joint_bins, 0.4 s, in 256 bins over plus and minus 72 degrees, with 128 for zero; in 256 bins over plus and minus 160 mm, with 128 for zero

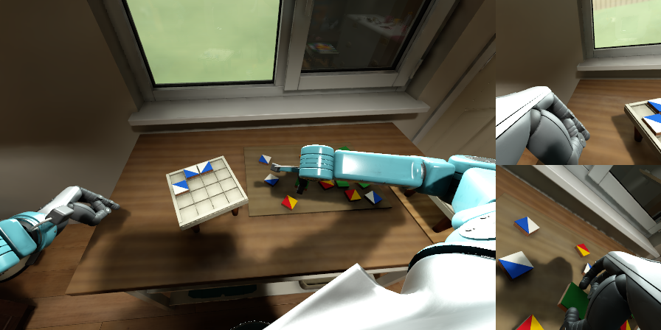R joints 30 65 -45 129 24 -98 103, 405 -369 839, -1 1 -100, 61 -79 -2, 20, tips 17 22 107, 17 70 108, 6 43 69. L joints 81 57 -89 126 30 -53 108, 503 127 938, 13 -54 -83, -98 -18 -4, 0, tips 21 -44 80, 18 -47 124, 6 -43 74. Torso joints 283. Base. Head -28 47. Camera 148 -37 1337, 60 -32 -73, -47 -88 0

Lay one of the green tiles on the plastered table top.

155 105 121 129 131 110 107 13 128 128 128 128 128 128 128 128 125 128 128 128 128 128 128 128 0 128 128 128 128 128 128 128 128 128 128 128 128 128 128 128
